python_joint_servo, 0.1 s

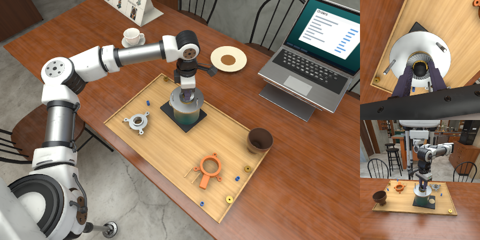R joints -53 99 86 94 80 94 6, 771 52 904, 0 0 -100, -74 -68 0, 32. Torso joints 557. Base. Camera 385 -250 1537, 38 34 -86, 64 -77 -2
arm.servo_j([-0.933, 1.736, 1.495, 1.645, 1.399, 1.633, 0.104])
arm.gripper.move(0.032)
torso.move(0.557)
base.move(0.000, 0.000, 0.000)

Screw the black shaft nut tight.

arm.servo_j([-0.935, 1.750, 1.509, 1.646, 1.386, 1.617, -0.407])
